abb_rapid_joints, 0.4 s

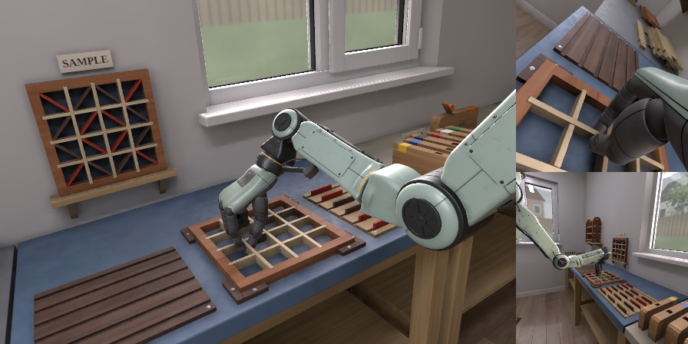R joints 36 28 77 39 -94 -74, 623 -236 21, 5 1 -100, 73 69 4, 0, tips 19 44 148, 22 66 150, 8 54 76, -14 52 68. Torso joints 622. Base. Camera 319 378 449, 36 -86 -37, -93 -36 -9
MoveAbsJ [36.5,28.4,76.6,38.7,-94.0,-73.7], vmax, fine, tool0;
g_MoveTo 0.0;
Set_thumb [19.4,44.1,148.3];
Set_index [21.9,65.9,150.4];
Set_middle [8.2,54.3,75.9];
Set_ring [-13.6,52.0,67.8];
Set_torso [622.0];
Set_base [0.0,0.0,0.0];

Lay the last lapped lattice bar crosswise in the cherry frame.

MoveAbsJ [36.5,28.4,76.5,38.6,-93.9,-73.8], vmax, fine, tool0;
g_MoveTo 4.5;
Set_thumb [19.2,37.8,148.5];
Set_index [20.9,73.3,150.3];
Set_middle [8.2,53.8,77.4];
Set_ring [-13.6,51.1,69.3];
